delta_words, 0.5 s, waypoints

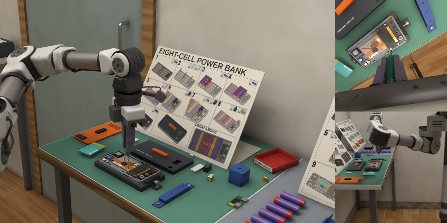R -86 506 993, 0 100 0, 44 0 -90, 14. Base. Camera 1466, 1 38 92, 100 -3 0

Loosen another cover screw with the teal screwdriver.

R down 10 ccw 6 close 14 B500500500
